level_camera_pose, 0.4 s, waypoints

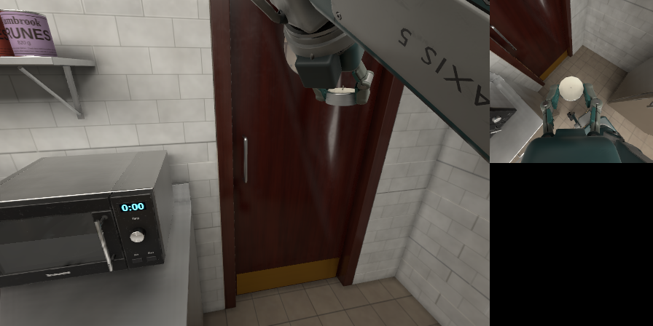R 121 28 293, 48 61 64, 80 0 -60, 36. Base. Head 5 23. Camera 1519, 0 39 92, 100 0 0
R530507323548561564580500440036 B500500500 E500500

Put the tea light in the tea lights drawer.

R544498310552560560576500434026
